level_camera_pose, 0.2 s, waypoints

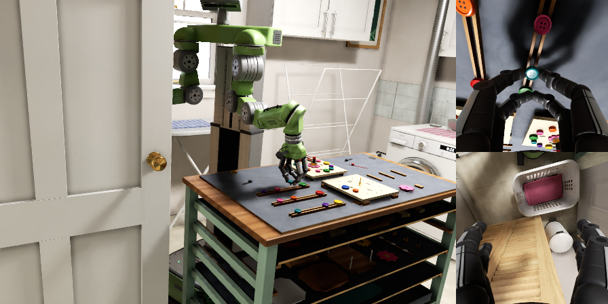R -575 418 1748, 0 100 0, 34 0 -94, 126, tips 18 -74 147, 18 74 147, -18 74 147, -18 -74 147. L 274 469 1345, 14 98 13, -67 0 74, 15, tips 18 15 147, 18 -16 146, -18 -5 143, -18 6 143. Base. Camera 522, 2 27 96, 100 -6 0
R356604687500600500534500406126t500500500i500500500m500500500r500500500 L568617586514598513433500574015t500500500i500500500m500500500r500500500 B500500500

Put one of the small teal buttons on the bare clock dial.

L573614587514598513433500574000t500486494i500519492m500509496r500491495
